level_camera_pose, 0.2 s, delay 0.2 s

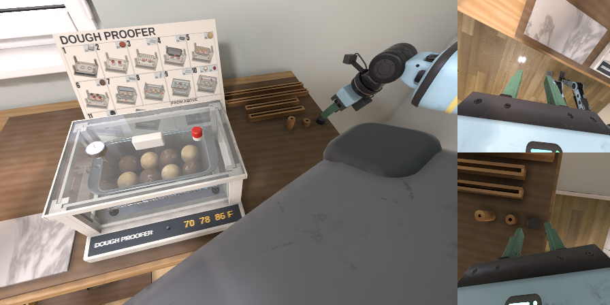R 324 440 506, -21 93 30, 83 0 56, 44. L -524 294 -47, -3 100 8, 90 -1 44, 45. Base. Head -36 52. Camera 507, 0 79 61, 100 0 0
R581610376479593530583500556044 L369573238497600508590499544045 B500500500 E500500

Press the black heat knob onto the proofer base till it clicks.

R580612377480593531583500555044 E501500
